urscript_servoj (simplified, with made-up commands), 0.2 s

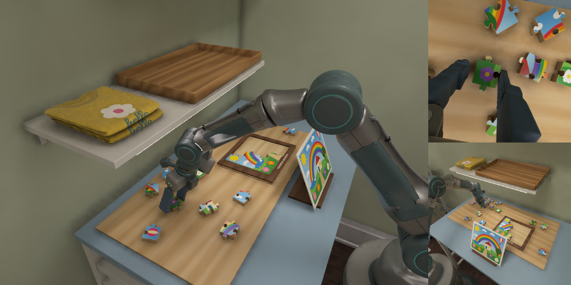R joints -23 36 89 -9 39 -155, 659 239 27, 29 2 -96, 8 -100 0, 57. Torso joints 18. Base. Camera 75 653 694, 60 -59 -54, -71 -71 -1
servoj([-0.3991, 0.6284, 1.5513, -0.1515, 0.6828, -2.7136])
rq_move(94)
set_torso([0.018])
set_base([0.000, 0.000, 0.0000])

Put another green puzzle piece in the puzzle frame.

servoj([-0.3990, 0.6284, 1.5498, -0.1519, 0.6859, -2.7141])
rq_move(203)
set_base([0.000, 0.000, 0.0001])
